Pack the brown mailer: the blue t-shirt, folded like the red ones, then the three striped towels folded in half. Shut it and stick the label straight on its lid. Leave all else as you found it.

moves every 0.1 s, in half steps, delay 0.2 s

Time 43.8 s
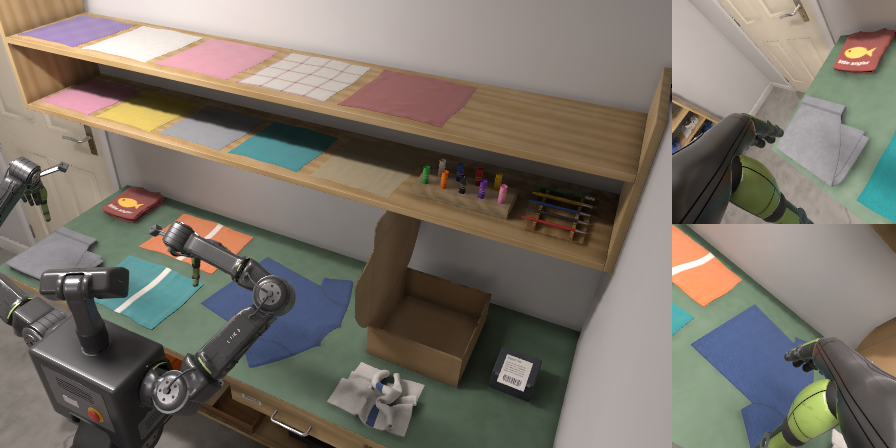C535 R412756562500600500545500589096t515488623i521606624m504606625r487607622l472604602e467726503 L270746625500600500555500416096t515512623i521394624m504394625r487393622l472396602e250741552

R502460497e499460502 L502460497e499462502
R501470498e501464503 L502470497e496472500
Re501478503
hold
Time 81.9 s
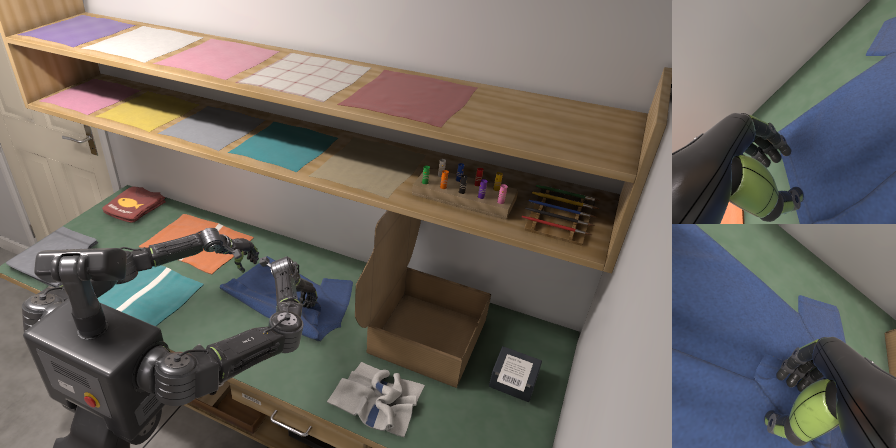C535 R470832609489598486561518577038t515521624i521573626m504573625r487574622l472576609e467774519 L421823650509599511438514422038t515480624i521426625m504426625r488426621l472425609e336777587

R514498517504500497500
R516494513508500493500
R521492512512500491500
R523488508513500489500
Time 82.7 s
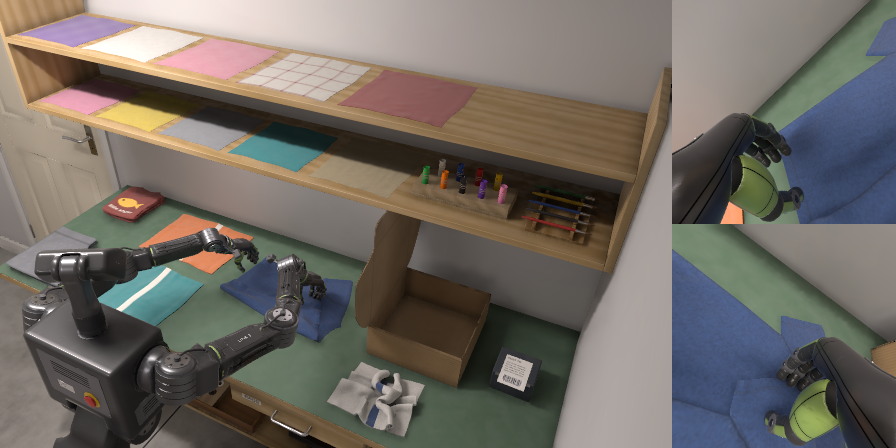C535 R479830616498600497562504579038t515521624i521573626m504573625r487574622l472576609e467773520 L421823650509599511438514422038t515480624i521426625m504426625r488426621l472425609e336777587

R521480503503500499500
R521478503
R521478500
R519478499
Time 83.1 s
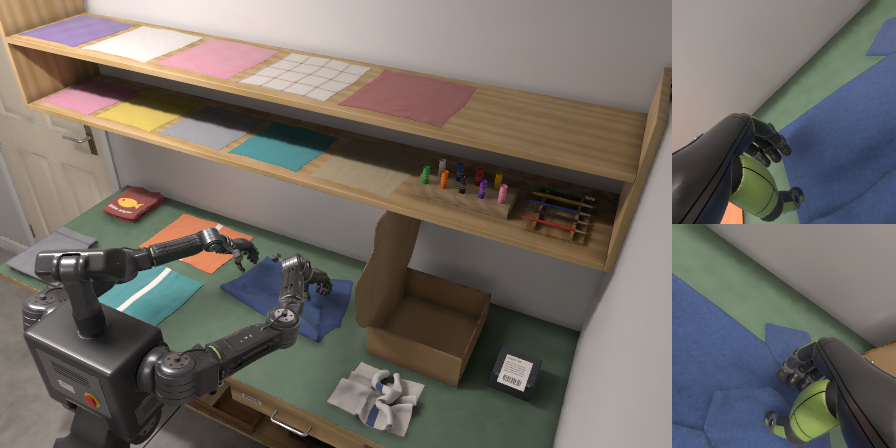C535 R484826618500600500562500579038t515521624i521573626m504573625r487574622l472576609e467772520 L421823651509599511438514422038t515480624i521426625m504426625r488426621l472425609e336777587

R515478497
R509484496
R505490496
R502494497
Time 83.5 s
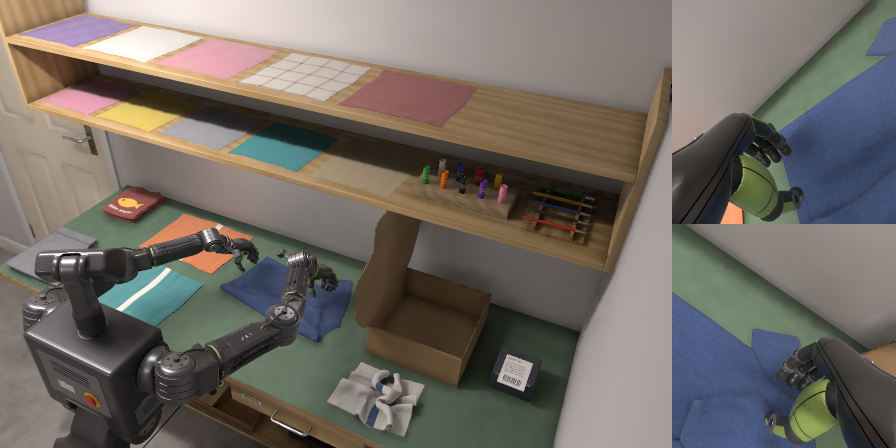C535 R488822618500600500562500579038t515521624i521573626m504573625r487574622l472576609e467770520 L421823650509599511438514422038t515480624i521426625m504426625r488426621l472425609e336777587

hold
hold
R497496498
hold
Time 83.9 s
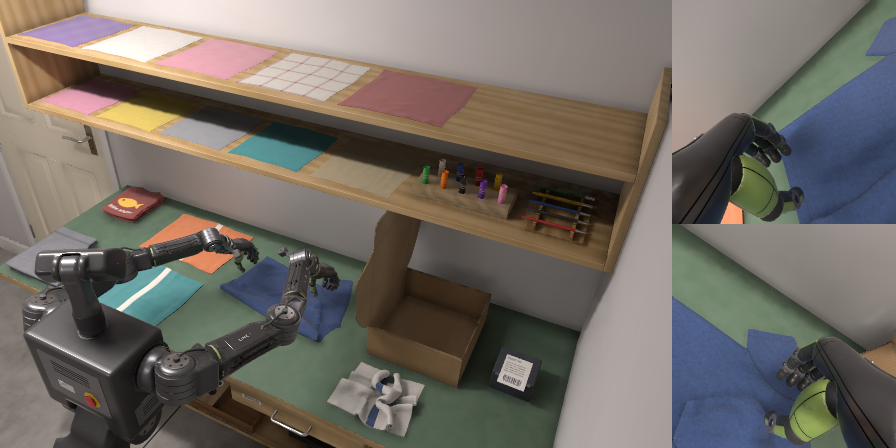C535 R489822618500600500562500579038t515521624i521573626m504573625r487574622l472576609e467770520 L421823650509599511438514422038t515480624i521426625m504426625r488426621l472425609e336777587

hold
hold
R497496498
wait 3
R489498487e508496493 L499498486499500502500
R479498472497500501500e520498481 L503498470498500503500
R463496452495500504500e533498466 L507498447494500506500
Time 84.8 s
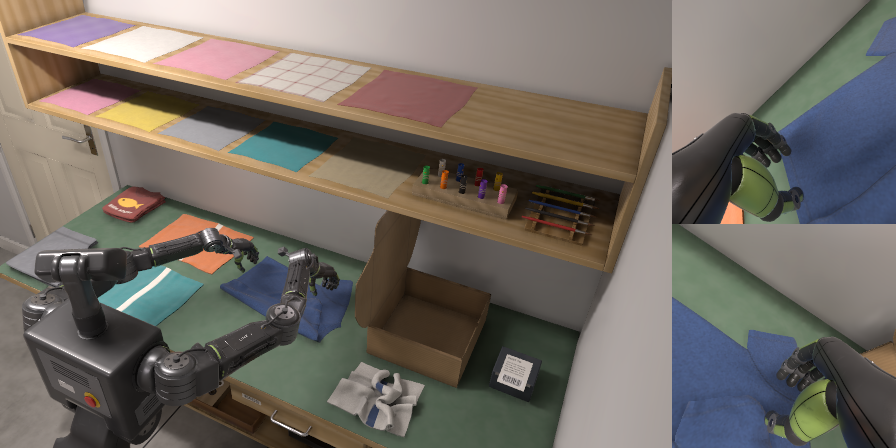C535 R488822617500600500562500579038t515521624i521573626m504573625r487574622l472576609e468769519 L421823650508599510438513422038t515480624i521426625m504426625r488426621l472425609e336777587

R447498434494500506500 L510498425489500508500e503496502
R441500426493500505500 L513500415487500511500e510494499
R439504425490500506500 L512502417486500513500e523496497
R445508435489500508500 L513506427483500514500
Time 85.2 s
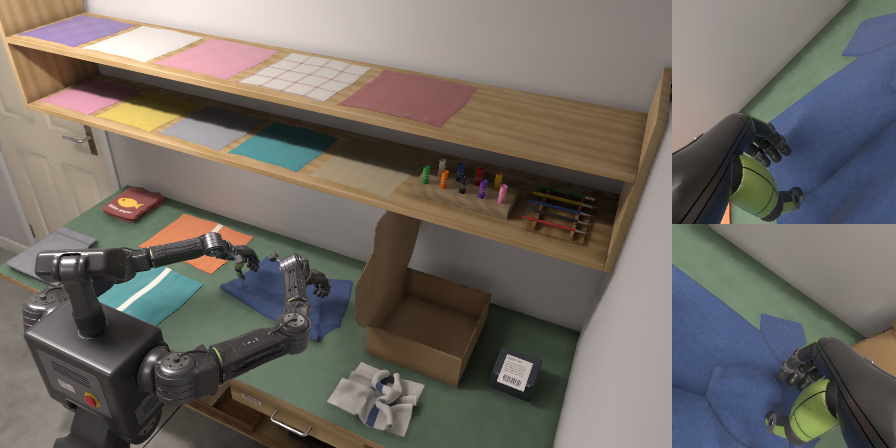C535 R478822604497600497562504579038t515521624i521573626m504573625r487574622l472576609e477769509 L423824635502600504438504422038t515480624i521426625m504426625r488426621l472425609e335777587

R456510448491500509500 L510508441483500514500
R468512464491500509500 L506510460483500514500
R477516476489500508500 L503514474484500512500
R486526488493500505500 L501526487489500508500
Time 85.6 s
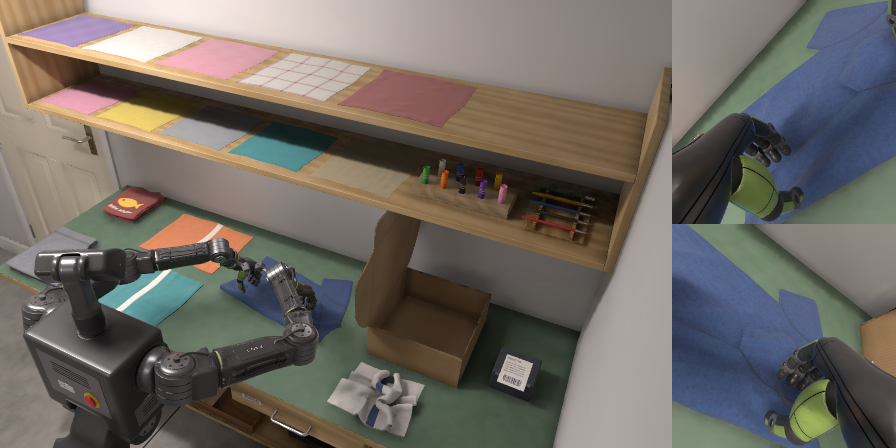C535 R469824593492599490561513578038t515521624i521573626m504573625r487574622l472576609e480770503 L426826622492599492439489422038t515480624i521426625m504426625r488426621l472425609e341777586

R494534494 L498536495
R497532498 L497532501
R497524501 L498522499
R497512498 L497510498
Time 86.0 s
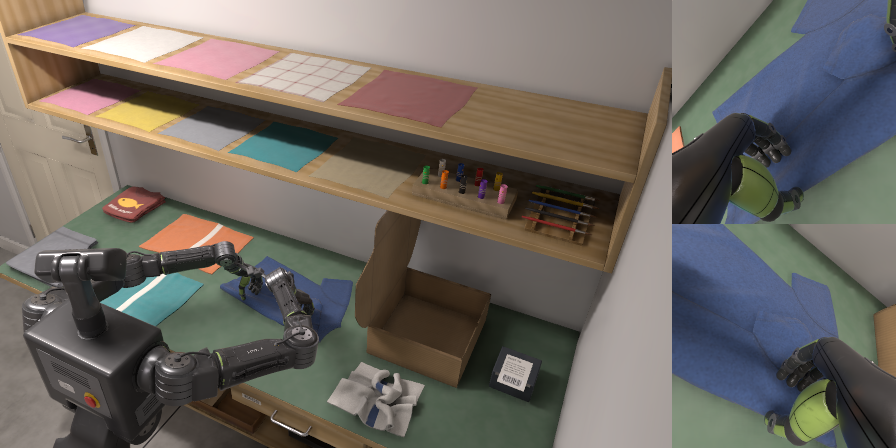C535 R467831591489599487561517578038t515521624i521573626m504573625r487574622l472576609e480773503 L426833621489598486439482422038t515480624i521426625m504426625r488426621l472425609e344779584

R497502494500500500500
R494498490 L494498494
R492498486 L492498493
R488498484 L490500492
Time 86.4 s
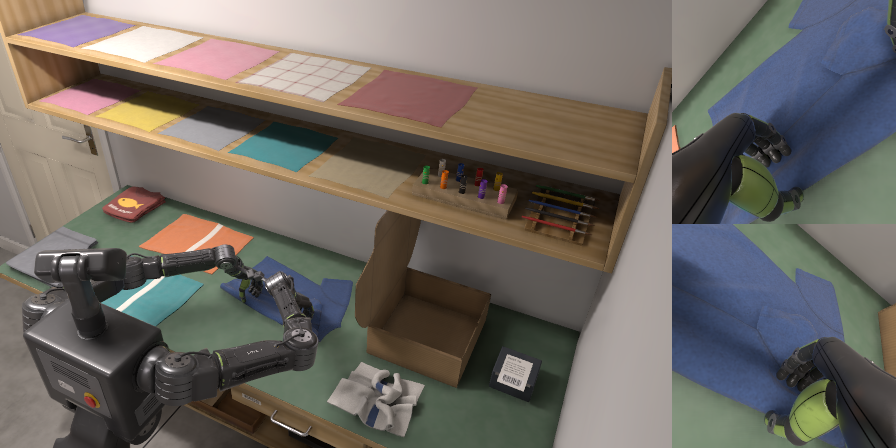C535 R467833590489599487561517578038t515521624i521574626m504573625r487574622l472576609e480774503 L426834620489599487439483422038t515480624i521426625m504426625r488426621l472425609e343780584

R489498483i499499499 L491498491i499501500
R487498482 L490498490
R487498482 L490498490
R489498483 L491498491i500500501
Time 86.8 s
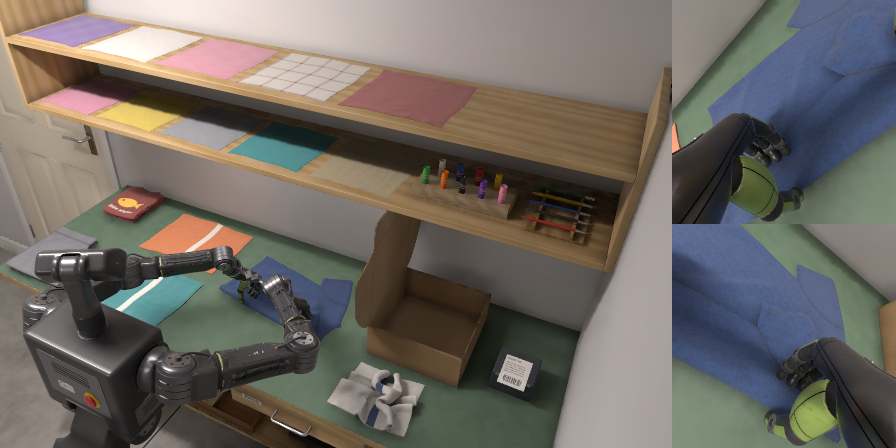C535 R465833587489599487561517578038t515521624i521573625m504573625r487574622l472576609e481775500 L425834619489599487439483422038t515480624i521427625m504426625r488426621l472425609e341780584

R489498483 L491498491m500501501
R487498482 L490498492
R487498482e505492496 L490498492
R491498483e505492496 L490500492
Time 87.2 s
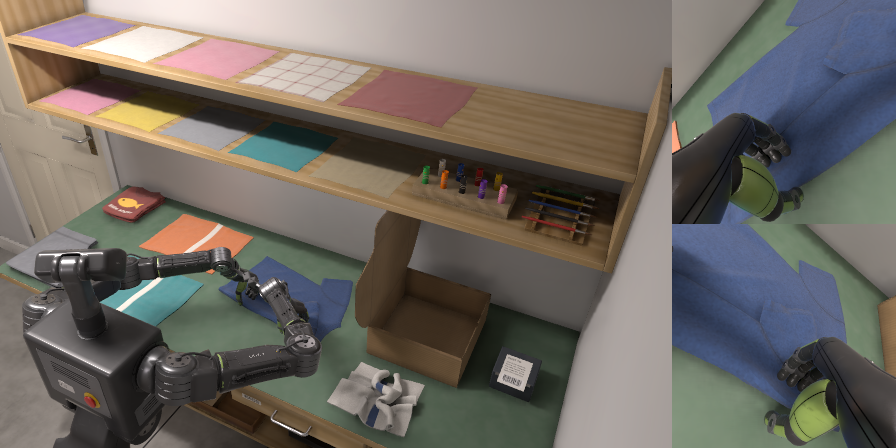C535 R463833583489599487561517578038t515521624i520573625m504574625r487574622l472576609e482775498 L423834617489599487439483422038t515480624i521426626m504427626r488426621l472425609e339781585

R492496486i501500501e503498495 L492500493i500501499
R492496489 L494500494m501500499
R494498494
L497498498
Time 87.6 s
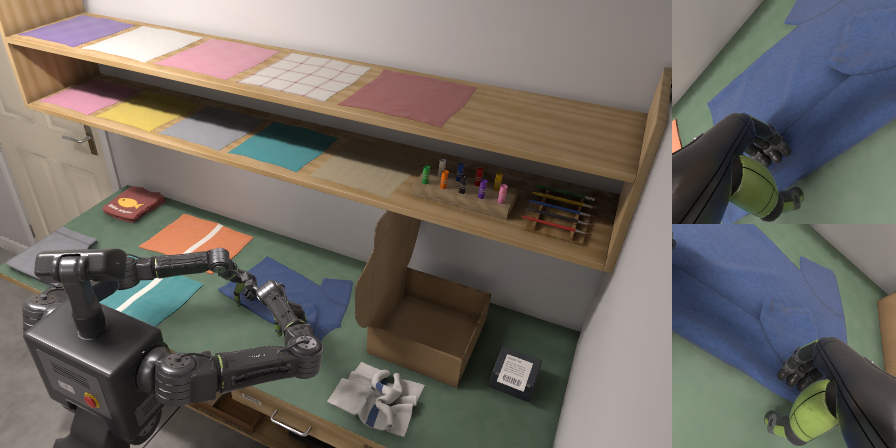C535 R461833580489599487561517578038t515521624i521574626m504574625r487574622l472576609e483774496 L422834616489599487439483422038t515480624i521427625m504427626r488426621l472425609e338781585

R497498498 L497498498i501501500
hold
Lm499500500
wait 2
R498500499
Ri500499499 Li499500500
R498500499 Lm500500501
Ri499499499
Ri499499500
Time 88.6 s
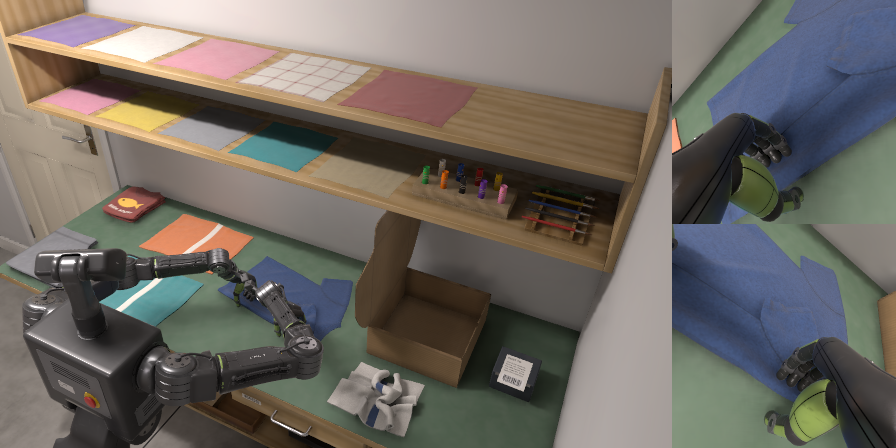C535 R461833580489599487561517578038t515521624i521573625m504573625r487574622l472576609e483774496 L422834615489599487439483422038t515480624i521427625m504427626r488426621l472425609e338782585

Rm500500501
L497498498
R496498495 L495498497m500499500
R493498492 L494498494i500499500
R489498487 L491498491
R487498486 L490498490e494496503
R490500490 L490500492m500501499
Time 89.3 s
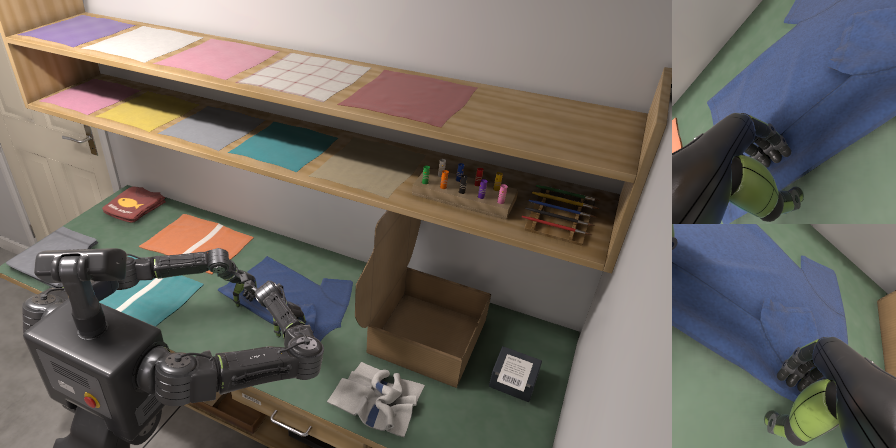C535 R460833579489599487561517578038t515521624i521573625m504574626r487574622l472576609e484774495 L422834615489599487439483422038t515480624i521427625m504426626r488426621l472425609e337782586

R495496493m501499499 L494496494
R496486495i501500500 L497490498
R497474498 L498478499i500501500
R497460501 L498466499
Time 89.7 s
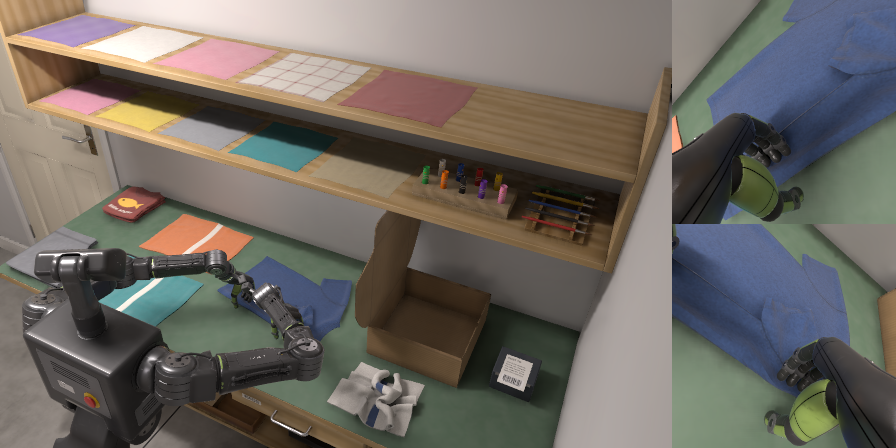C535 R459833577489599487561517578038t515521624i521573625m504574626r487574622l472576609e484774494 L420834613489598487439483422038t515480624i521426625m504427625r488426621l472425609e336781586

R503454506504500497500m499500500 L497460501
R514460519507500495500 L495464504504500497500
R526472535509500491500 L494472515506500494500
R541478555512500491500 L490480531508500493500
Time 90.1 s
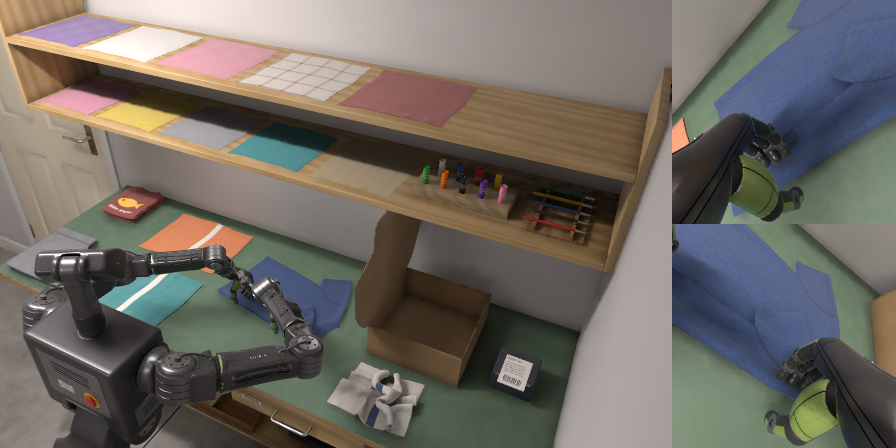C535 R460825578490599488561515578037t515521624i521573625m504573625r487574622l472576609e484771495 L420827614489599487439483422038t515480624i521427625m504427625r488426621l472425609e335778587

R550484567512500491500 L487484543508500493500
R555488570512500491500e484494537 L485486556508500493500
R552492568510500490500e481494538 L486488563508500493500
R548496561e478498540 L486490563509500491500
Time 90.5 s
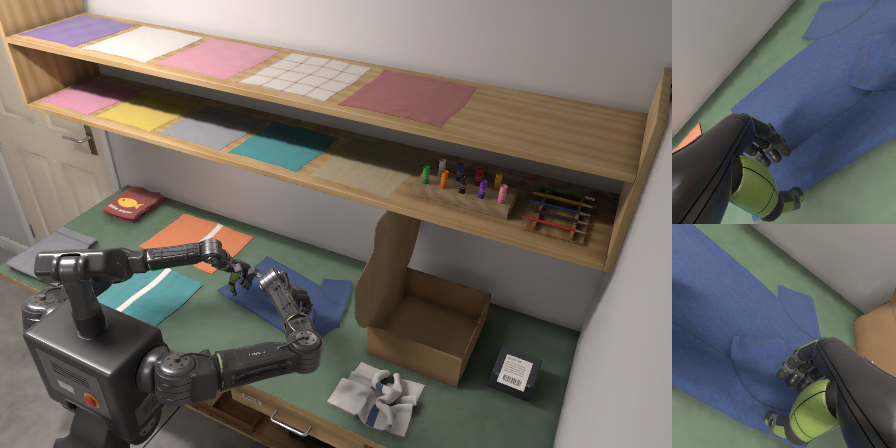C535 R470821591496600496562505579037t515521624i521573625m504573625r487574622l472576609e482770500 L419823621494600493439491422038t515480624i521427625m504427625r488426621l472425609e332777588

R548500558 L489492560508500493500
R548502558 L494498556507500495500
R544504557 L501500551
R539506549502500501500 L503502545
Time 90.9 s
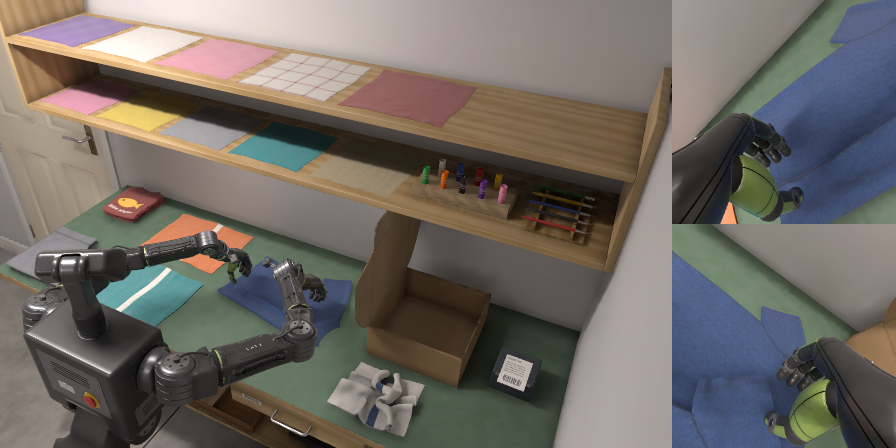C535 R481821605500600499562501579037t515521624i521573625m504573625r487574622l472576609e476770510 L416822636498600499438498421038t515480624i521427625m504427625r488426621l472425609e331776589

R533506539 L504502534
R522504526 L502502522
R511502513 L501500510
hold
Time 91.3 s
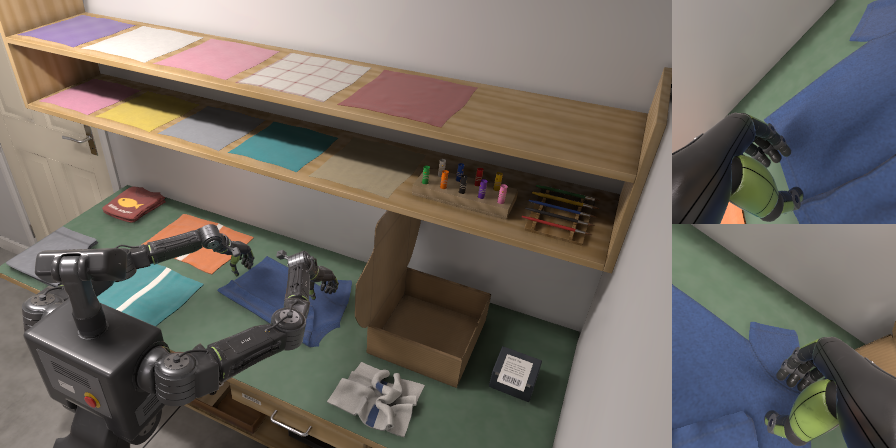C535 R489823615499600500562501579037t515521624i521573625m504573625r487574622l472576609e469770519 L417823645499600500438499421038t515480624i521427625m504427625r488426621l472425609e336775587

R498498499 L498498499
hold
hold
B502500500
B509499500
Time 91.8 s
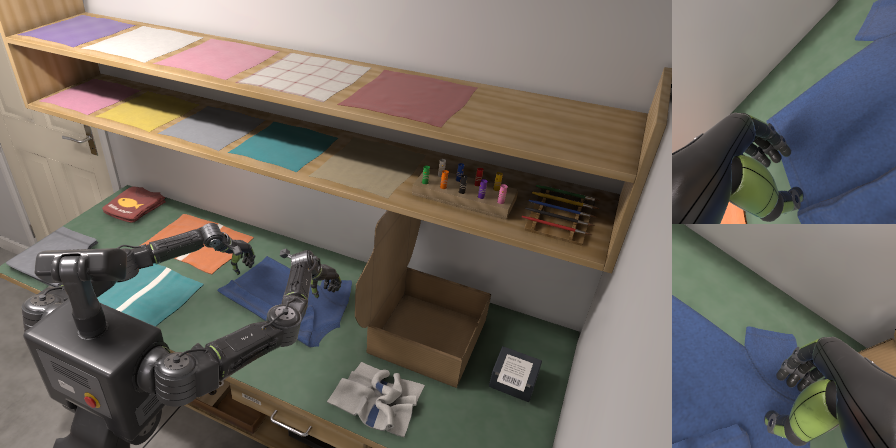C535 R490823617499600500562500579037t515521624i521573625m504573625r487574622l472576609e468770520 L417823646499600500438500421038t515480624i521427625m504427625r488426621l472425609e337775587

B520497500
B531495500
B540494500
B545493499
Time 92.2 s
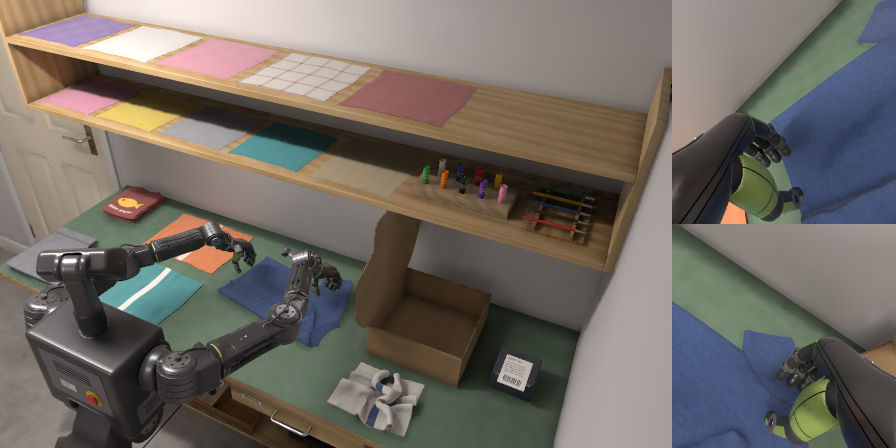C535 R493822621500600501562500579037t515521624i521573625m504573625r487574622l472576609e471770527 L420822650500600500438500421038t515480624i521427625m504427625r488426621l472425609e342775593

B545493499
B541494500
B534495500
B525496500
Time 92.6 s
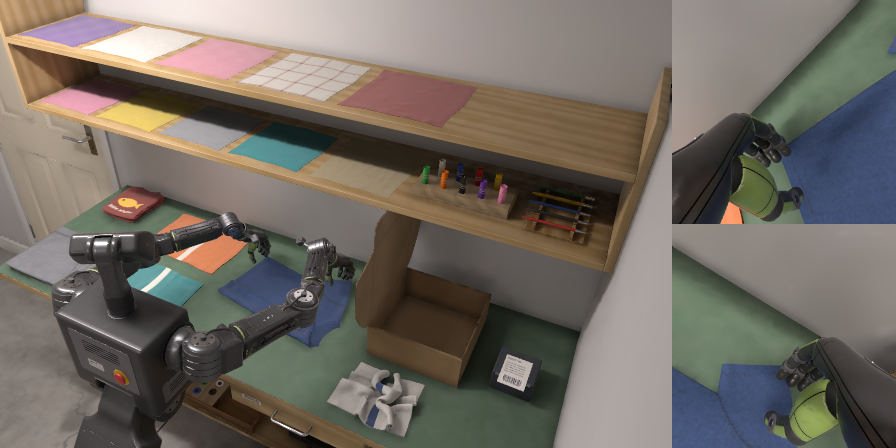C535 R505824638499600500562501579037t515521624i521573625m504573625r487574622l472576609e483770542 L433824667499600500438499422038t515480624i521427625m504427625r488426621l472425609e353775609

B514498500
hold
hold
hold
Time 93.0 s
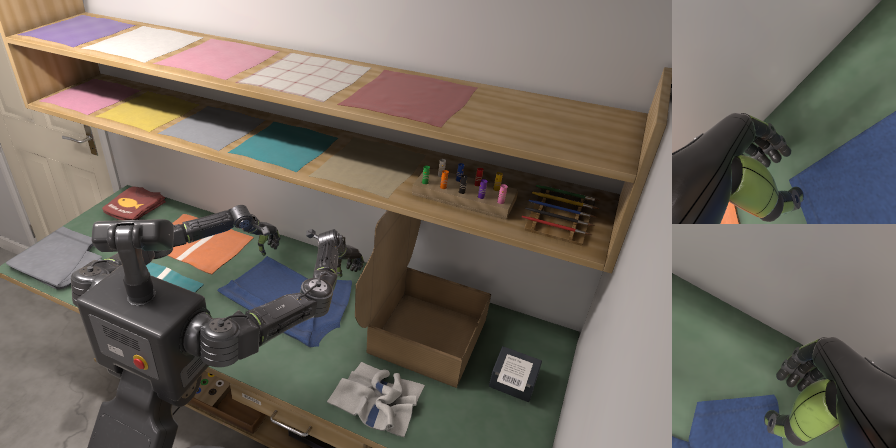C535 R510824645499600500562500579037t515521624i521573625m504573625r487574622l472576609e488770547 L438823674499600500438499422038t515480624i521427625m504427625r488426621l472425609e356775616

hold
hold
hold
hold
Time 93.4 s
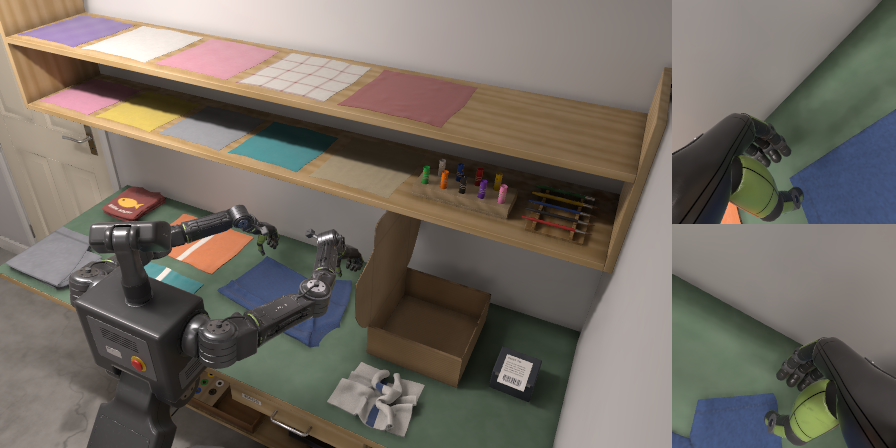C535 R510823644500600500562500578037t515521624i521573625m504573625r487574622l472576609e487770547 L437823674499600500438500422038t515480624i521427625m504427625r488426621l472425609e357775615

hold
hold
hold
R498500495 L497502496
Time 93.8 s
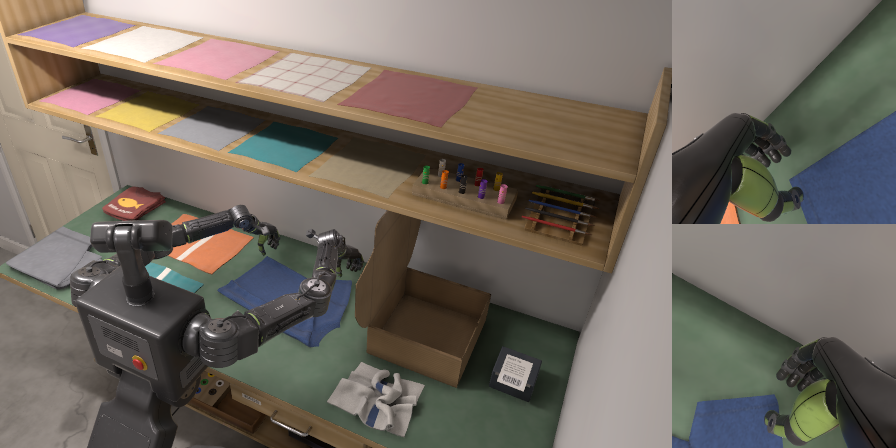C535 R510823644499600500562500579037t515521624i521573625m504573625r487574622l472576609e487770547 L437823674499600500438500422038t515480624i521427625m504427625r488426621l472425609e357775615

R498504492 L497504494t500499500m500499500r500501500
R499510486 L492510489501500498500m500500501
R499516481r500499500l500499500 L489516487m500499500
R501522482501500498500t500505500i499498500m500499500 L489524487501500498500t500495500i500502500m500501500
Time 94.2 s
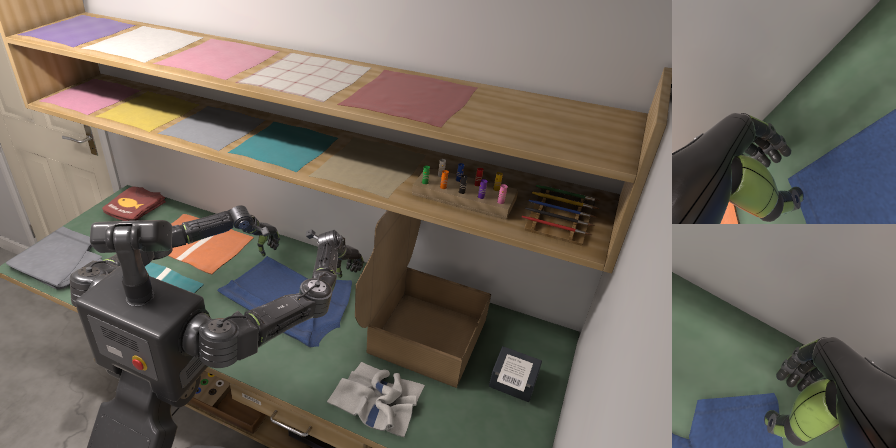C535 R510824644499600500562500579037t515521624i521573625m504573625r487574622l472576609e489771546 L437824673499600500438500422038t515480624i521427625m504426625r488426621l472425609e355777615

R500524484t500500501i499500500m500501500 L492528486t500499500i501500500l500501500
R500526488t500505500i500498500m500499500 L494530490501500498500t500495499i500502500m500502500
R498528492t500498500i500501500m500500501 L494528494t500502500i500499500m500501500
R497526496 L495528497
